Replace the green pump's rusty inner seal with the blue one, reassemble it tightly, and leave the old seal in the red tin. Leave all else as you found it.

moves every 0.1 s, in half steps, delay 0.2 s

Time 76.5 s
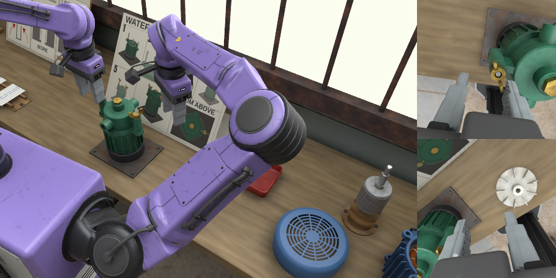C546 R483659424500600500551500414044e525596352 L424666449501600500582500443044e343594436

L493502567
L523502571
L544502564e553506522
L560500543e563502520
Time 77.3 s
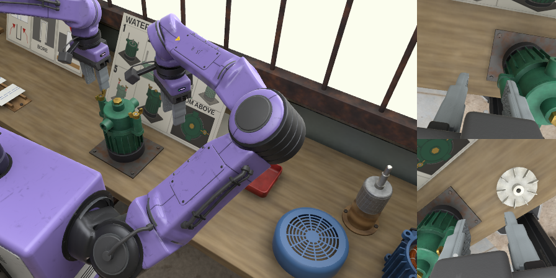C546 R483659425500600500552500414044e525596352 L430667462500600500582500443044e351596440

L485500429
L460500435
L449500451e444500485
L482498481
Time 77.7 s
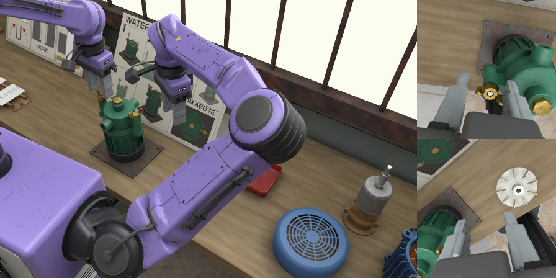C546 R483659425500600500551500414044e525596352 L430667453500600500582500443044e349593438

L522498510
L543498520
hold
hold
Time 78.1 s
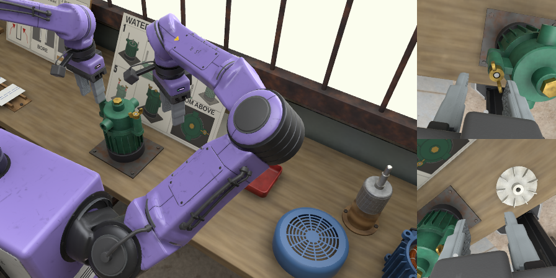C546 R483659425500600500551500414044e525596352 L430666451500600500582500443044e349593438

hold
hold
L498500500500500500460
L502500502500500500460
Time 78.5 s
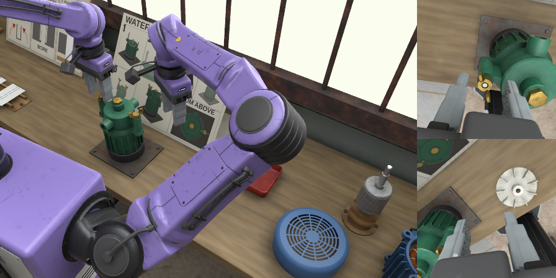C546 R483659424500600500552500414044e525596352 L432666452500600500582500443044e351593438

L502500500500500500461
hold
hold
hold
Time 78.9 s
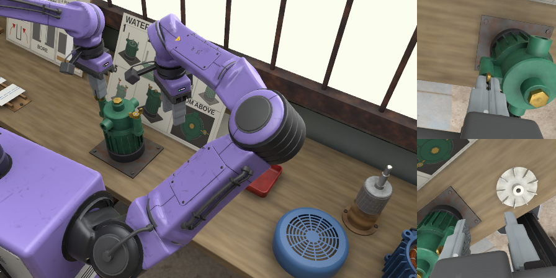C546 R483659425500600500552500414044e525596352 L432666452500600500582500443003e351593438

L500500500500536500500
L500500500502570500500e490528520
L500500500500602500500
L500500500500614500500
L500500500500620500500e490546531
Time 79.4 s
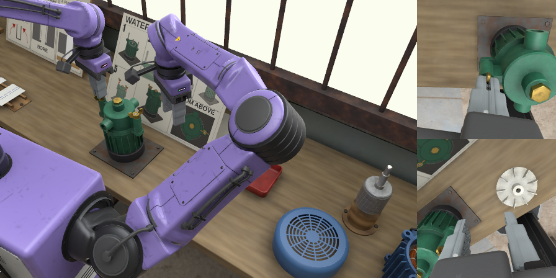C546 R483659425500600500551500414044e525596352 L432666452500600500564500423003e350596440

L500500500500620500500
L500500500500622500500
L500500500500618500500e493544524
L500498502500600500500
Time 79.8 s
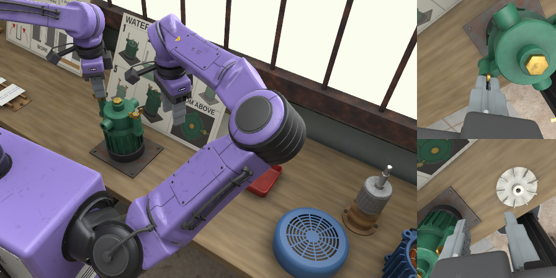C546 R483659425500600500551500414044e525596352 L432666452500600500508500400003e349602444

L500498502502578500500
L500500500500476500500
hold
hold
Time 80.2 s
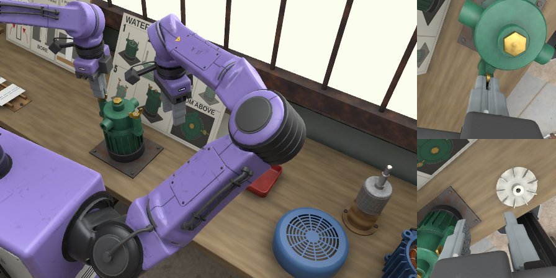C546 R483659425500600500552500414044e525596352 L432666452500600500468500405003e348606446

hold
hold
R483500508 L500500500500494500527
R466500515 L500498500
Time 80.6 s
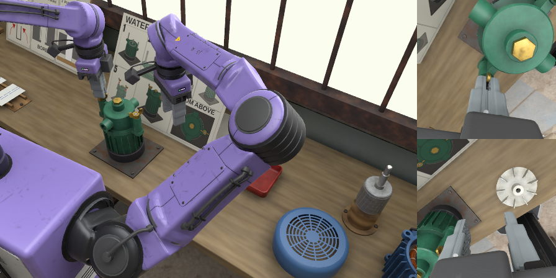C546 R483659425500600500551500414044e525596352 L432666452500600500488500401003e349604445

R436502528 L500484500
R414502536 L496468503500498500540
R397504544 L483444516500498500540e483488489
R393504545 L464430534500498500534e469490486
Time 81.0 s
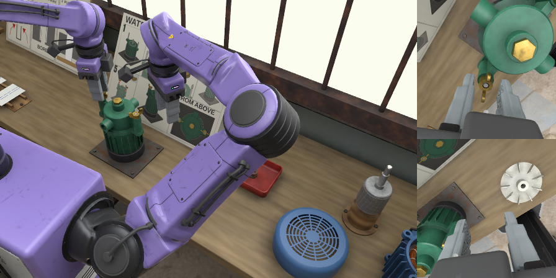C546 R476659428500600500551500414044e521595357 L432665452500600500489500401060e349603444

R404506540 L438430558e448500486
R423504532 L422442575500500500500e438510488
R451504520 L420458578
R474500512 L430474568
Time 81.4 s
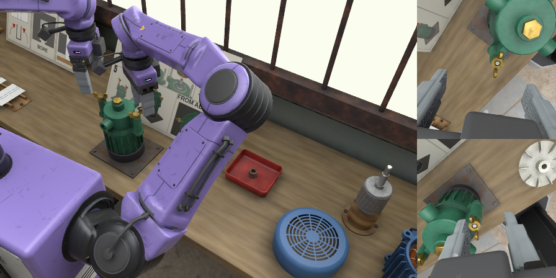C546 R461660434500600500551500414044e512594368 L425655459500600500490500400094e342602442

L454484544
hold
hold
L496500503
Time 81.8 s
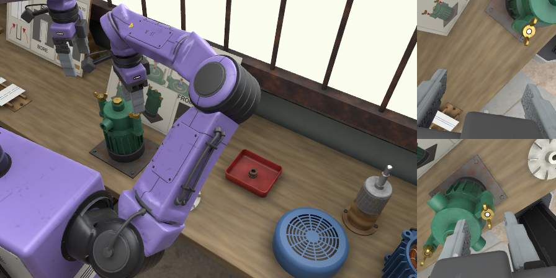C546 R458660435500600500552500414044e510594370 L416651467500600500490500401094e336604441

hold
hold
hold
hold
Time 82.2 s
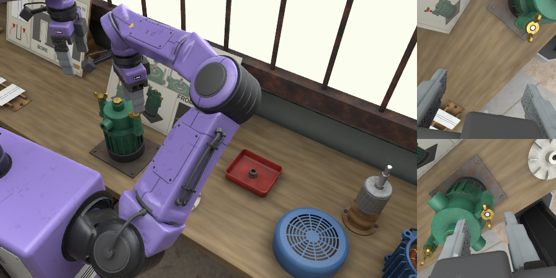C546 R458660435500600500552500414044e510594370 L415651468500600500490500401094e336604441

R502514498
R500528498
R500538498
R500536500
R500524500
R500514500
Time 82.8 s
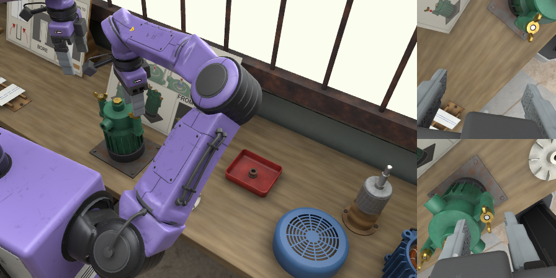C546 R458664435500600500551500414044e511596371 L415651468500600500490500401094e336604441

hold
hold
hold
R500500500500500500460
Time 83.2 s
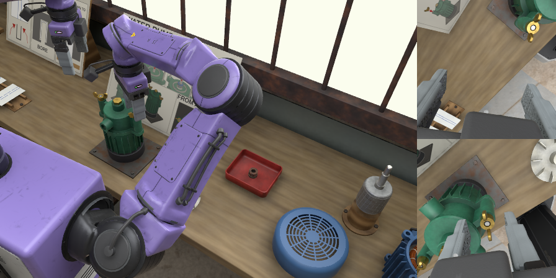C546 R458666435500600500552500414044e511596372 L415651468500600500490500401094e336604441

R500498500500500500460
R500498500500500500461
hold
hold
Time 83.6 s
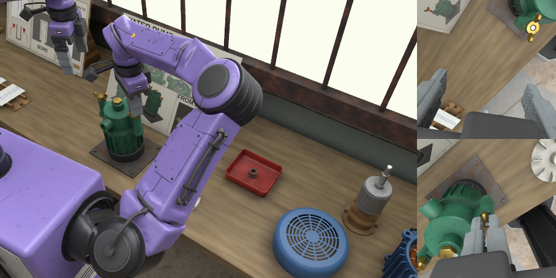C546 R458666435500600500552500414004e511596372 L415651468500600500490500401094e336604441

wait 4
R500498500500536500500
R500498500500572500500
R500498500500604500500
R500498500500616500500
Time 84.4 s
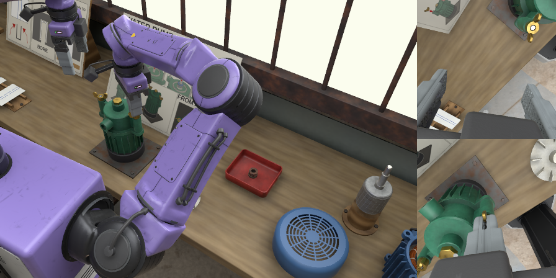C546 R458666435500600500541500409003e511596372 L415651468500600500490500401094e336604441

R500498500500620500500e493488493
R500498500500622500500
R500498500500622500500
R500498500500620500500
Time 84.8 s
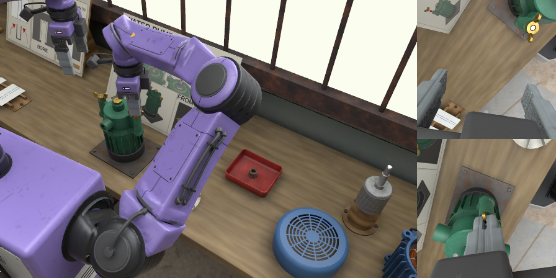C546 R458666435500600500482500402003e510595371 L415651468500600500490500401094e336604441

R500500500500500500500
hold
hold
hold
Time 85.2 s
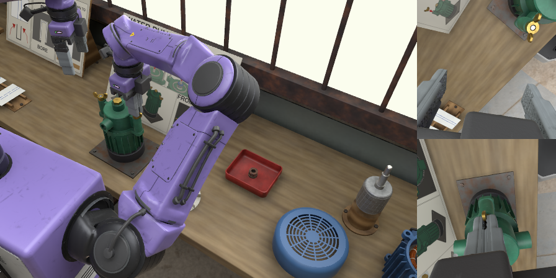C546 R458666435500600500456500410003e510595371 L415651468500600500490500401094e336604441

hold
R500500500500492500527
hold
hold
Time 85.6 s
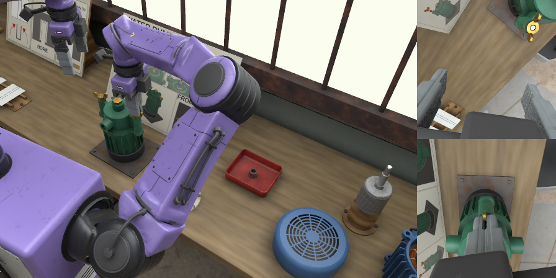C546 R458666435500600500466500406008e510595371 L415651468500600500490500401094e336604441

hold
hold
R500490500
R500474500500500500540
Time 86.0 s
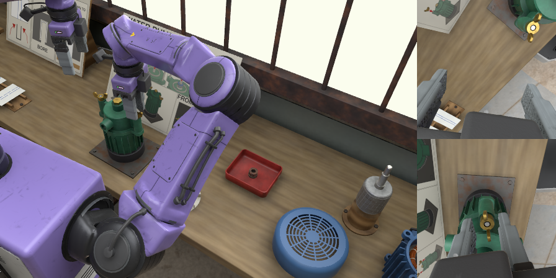C546 R458666435500600500468500405030e510595371 L415651468500600500490500401094e336604441

R513454503500500500540
R533436510500500500540
R565432519500500500528
R596440529
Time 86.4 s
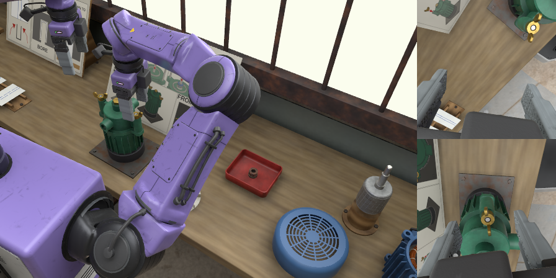C546 R459661436500600500468500405075e510594370 L415651468500600500490500401094e336604441

R620456536
R631470540
R624480538
R607486533
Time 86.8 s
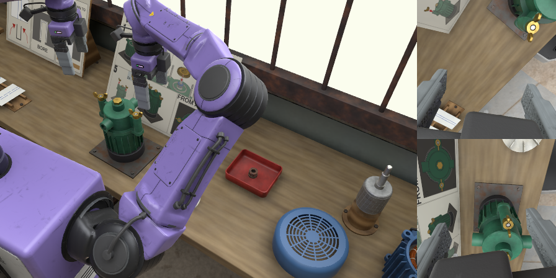C546 R475653441499600500468500405094e513593366 L415651468500600500490500401094e336604441

R576490523
hold
R519498504
hold
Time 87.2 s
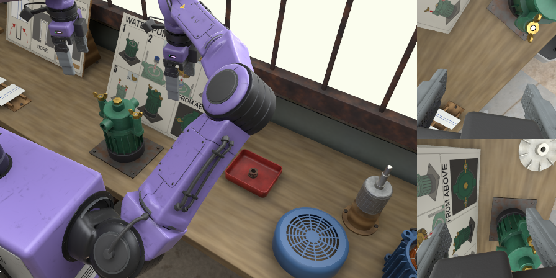C546 R489651445499600500468500405094e515595365 L415651468500600500490500401094e336604441

R502500500
hold
hold
hold
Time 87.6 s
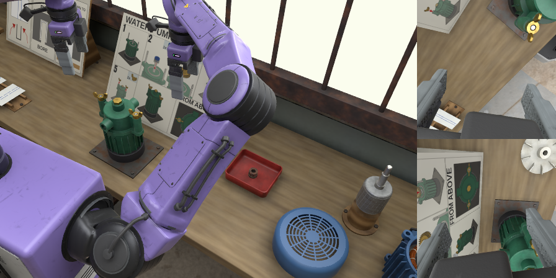C546 R490651445500600500468500405094e515595365 L415651468500600500490500401094e336604441

hold
R498500500
hold
R498500500
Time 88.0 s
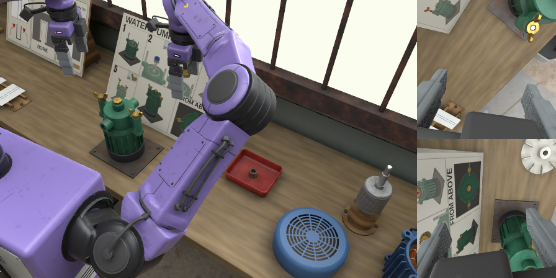C546 R490651445500600500468500405094e515595365 L415651468500600500490500401094e336604441

hold
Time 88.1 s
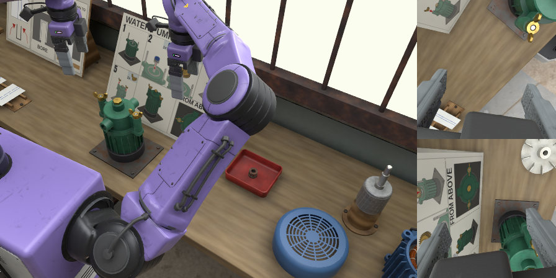C546 R489651445500600500468500405094e515595365 L415651468500600500490500401094e336604441

hold
hold
hold
hold
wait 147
done
